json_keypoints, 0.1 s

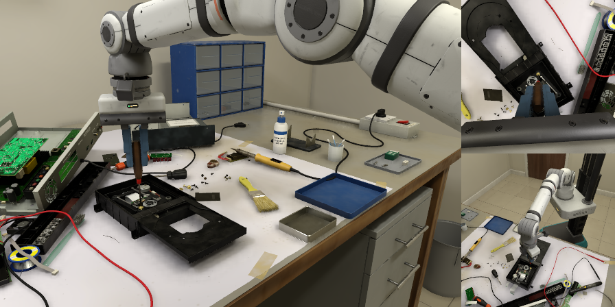R 538 562 126, 0 0 -100, -27 96 0, 15. Camera -95 372 363, 94 2 -33, 3 -100 1
{"arm": {"points": [537.3, 561.4, 245.6, 542.4, 544.8, 125.6, 533.1, 578.4, 125.6]}}

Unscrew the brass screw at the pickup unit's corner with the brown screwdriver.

{"arm": {"points": [537.2, 561.5, 238.3, 541.6, 548.9, 118.3, 534.5, 573.7, 118.2]}}
